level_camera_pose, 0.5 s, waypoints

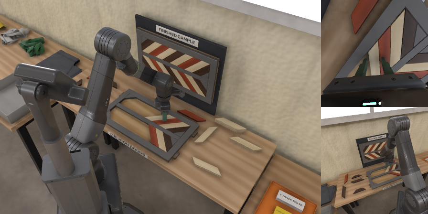R 8 1089 1038, 0 100 0, 14 0 -99, 40. Base. Camera 1124, -1 70 71, 100 1 0
R502772509500600500514500401040 B500500500

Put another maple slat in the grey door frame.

R503767509500600500514500401039
